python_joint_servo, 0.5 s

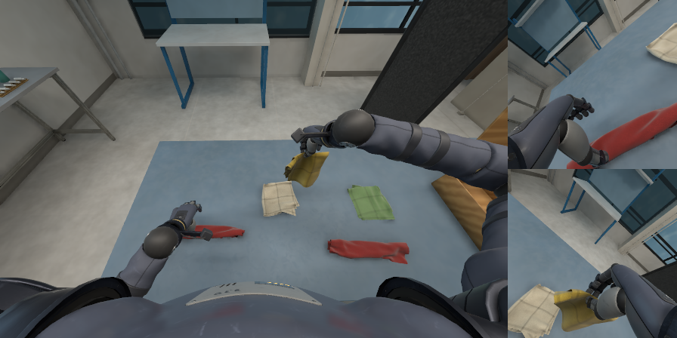R joints 75 55 -79 128 49 -79 67, 489 -171 292, 0 0 -100, 99 11 0, 0, tips 15 43 122, 21 58 125, 4 57 125, -13 52 122, -28 54 110. L joints -29 26 -14 136 -6 -67 33, 331 212 92, 5 0 -100, -100 -5 -5, 75, tips 15 -2 124, 21 -91 126, 4 -92 125, -13 -92 122, -28 -94 108. Torso joints 834. Base. Head 0 54. Camera 123 0 716, 58 0 -81, 0 -100 0
right.servo_j([1.314, 0.962, -1.375, 2.228, 0.853, -1.374, 1.171])
right.gripper.move(0.000)
right.move_thumb(0.015, 0.043, 0.122)
right.move_index(0.021, 0.058, 0.125)
right.move_middle(0.004, 0.057, 0.125)
right.move_ring(-0.013, 0.052, 0.122)
right.move_little(-0.028, 0.054, 0.110)
left.servo_j([-0.501, 0.450, -0.246, 2.381, -0.105, -1.166, 0.585])
left.gripper.move(0.075)
left.move_thumb(0.015, -0.002, 0.124)
left.move_index(0.021, -0.091, 0.126)
left.move_middle(0.004, -0.092, 0.125)
left.move_ring(-0.013, -0.092, 0.122)
left.move_little(-0.028, -0.094, 0.108)
torso.move(0.834)
base.move(0.000, 0.000, 0.000)
head.move(0.000, 0.948)

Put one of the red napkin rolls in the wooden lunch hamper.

right.servo_j([1.316, 0.962, -1.374, 2.228, 0.856, -1.376, 1.171])
right.move_thumb(0.017, 0.053, 0.118)
right.move_index(0.020, 0.048, 0.122)
right.move_middle(0.004, 0.053, 0.123)
left.servo_j([-0.504, 0.447, -0.249, 2.390, -0.073, -1.202, 0.551])
left.gripper.move(0.076)
left.move_thumb(0.015, -0.001, 0.124)
left.move_ring(-0.013, -0.091, 0.122)
left.move_little(-0.028, -0.093, 0.108)
torso.move(0.833)
head.move(-0.002, 0.948)
